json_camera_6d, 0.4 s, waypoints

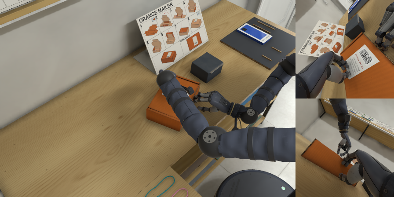R 226 27 1233, -73 10 67, -52 -72 -46, 28, tips 15 25 124, 24 68 125, 7 68 125, -10 41 65, -22 39 59. L 82 -45 1234, -19 50 84, -35 77 -53, 9, tips 15 -36 124, 24 -60 125, 6 -60 126, -10 -40 66, -22 -39 59. Base. Camera 1855, 0 -65 -76
{"right": {"position": [0.226, 0.027, 1.233], "rotation": [-0.439, 0.685, -0.582, -0.518, -0.722, -0.458], "gripper": 0.028, "thumb": [0.015, 0.025, 0.124], "index": [0.024, 0.068, 0.125], "middle": [0.007, 0.068, 0.125], "ring": [-0.010, 0.041, 0.065], "little": [-0.022, 0.039, 0.059]}, "left": {"position": [0.082, -0.045, 1.234], "rotation": [0.919, 0.394, -0.031, -0.348, 0.770, -0.534], "gripper": 0.009, "thumb": [0.015, -0.036, 0.124], "index": [0.024, -0.060, 0.125], "middle": [0.006, -0.060, 0.126], "ring": [-0.010, -0.040, 0.066], "little": [-0.022, -0.039, 0.059]}, "base": [0.000, 0.000, 0.000]}

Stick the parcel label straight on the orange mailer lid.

{"right": {"position": [0.225, 0.027, 1.234], "rotation": [-0.439, 0.685, -0.582, -0.520, -0.722, -0.458], "gripper": 0.029, "thumb": [0.015, 0.025, 0.124], "index": [0.024, 0.068, 0.125], "middle": [0.006, 0.068, 0.126], "ring": [-0.010, 0.041, 0.065], "little": [-0.021, 0.039, 0.059]}, "left": {"position": [0.120, -0.026, 1.226], "rotation": [0.919, 0.392, -0.034, -0.348, 0.770, -0.535], "gripper": 0.016, "thumb": [0.015, -0.030, 0.125], "index": [0.024, -0.061, 0.125], "middle": [0.006, -0.061, 0.125], "ring": [-0.010, -0.040, 0.066], "little": [-0.021, -0.039, 0.059]}, "base": [0.000, 0.000, 0.000]}
